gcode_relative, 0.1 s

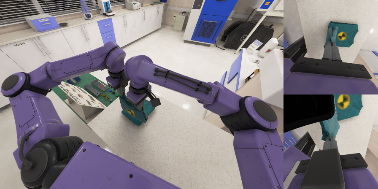R 347 130 257, 0 0 -100, 94 -33 0, 5. L 389 251 257, 0 0 -100, 94 -33 0, 4. Base. Head 22 50. Camera 123 30 638, 60 24 -77, 37 -93 0

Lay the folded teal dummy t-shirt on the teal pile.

T1 G91 G1 X0.0 Y0.0 Z0.0 A0.0 B0.0 C0.0 S0.0
T2 G91 G1 X0.0 Y0.0 Z0.0 A0.0 B0.0 C0.0 S0.0
M100 (base) 4.2 0.1 1.6
